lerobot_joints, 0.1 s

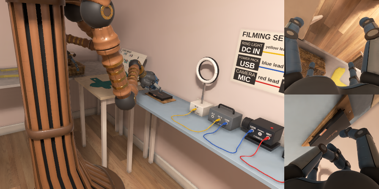R joints -19 19 -40 94 -22 -79 50, 642 223 75, 70 11 -71, 70 11 71, 0, tips 0 32 116, 45 0 179, 0 -6 152, -45 0 179. L joints 40 57 86 99 -57 -98 -46, 72 831 107, 0 0 -100, 0 -100 0, 195, tips 0 110 179, 110 0 179, 0 -110 179, -110 0 179. Torso joints 383. Camera -146 -1084 599, 43 83 -35, 90 -44 5
{"right_j1.pos": -18.8, "right_j2.pos": 19.0, "right_j3.pos": -39.8, "right_j4.pos": 93.6, "right_j5.pos": -22.2, "right_j6.pos": -78.7, "right_j7.pos": 50.0, "right_grip.pos": 0, "right_thumb_x.pos": 0.0, "right_thumb_y.pos": 32.3, "right_thumb_z.pos": 116.4, "right_index_x.pos": 44.9, "right_index_y.pos": 0.1, "right_index_z.pos": 179.0, "right_middle_x.pos": 0.3, "right_middle_y.pos": -6.3, "right_middle_z.pos": 152.2, "right_ring_x.pos": -44.8, "right_ring_y.pos": -0.1, "right_ring_z.pos": 179.0, "left_j1.pos": 40.2, "left_j2.pos": 56.6, "left_j3.pos": 86.3, "left_j4.pos": 98.9, "left_j5.pos": -57.1, "left_j6.pos": -97.9, "left_j7.pos": -45.7, "left_grip.pos": 100, "left_thumb_x.pos": 0.0, "left_thumb_y.pos": 109.8, "left_thumb_z.pos": 178.8, "left_index_x.pos": 109.8, "left_index_y.pos": 0.0, "left_index_z.pos": 178.8, "left_middle_x.pos": 0.0, "left_middle_y.pos": -109.8, "left_middle_z.pos": 178.8, "left_ring_x.pos": -109.8, "left_ring_y.pos": 0.0, "left_ring_z.pos": 178.8, "t1.pos": 383.1}

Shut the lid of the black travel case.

{"right_j1.pos": -19.0, "right_j2.pos": 19.5, "right_j3.pos": -39.5, "right_j4.pos": 94.5, "right_j5.pos": -21.2, "right_j6.pos": -80.5, "right_j7.pos": 49.3, "right_grip.pos": 0, "right_thumb_x.pos": 0.0, "right_thumb_y.pos": 4.3, "right_thumb_z.pos": 155.5, "right_index_x.pos": 30.9, "right_index_y.pos": 0.0, "right_index_z.pos": 179.0, "right_middle_x.pos": 0.3, "right_middle_y.pos": 24.8, "right_middle_z.pos": 175.7, "right_ring_x.pos": -31.3, "right_ring_y.pos": -0.1, "right_ring_z.pos": 179.0, "left_j1.pos": 40.2, "left_j2.pos": 56.6, "left_j3.pos": 86.3, "left_j4.pos": 98.9, "left_j5.pos": -57.1, "left_j6.pos": -97.9, "left_j7.pos": -45.7, "left_grip.pos": 100, "left_thumb_x.pos": 0.0, "left_thumb_y.pos": 109.8, "left_thumb_z.pos": 178.8, "left_index_x.pos": 109.9, "left_index_y.pos": 0.0, "left_index_z.pos": 178.8, "left_middle_x.pos": 0.0, "left_middle_y.pos": -109.9, "left_middle_z.pos": 178.8, "left_ring_x.pos": -109.8, "left_ring_y.pos": 0.0, "left_ring_z.pos": 178.8, "t1.pos": 383.3}
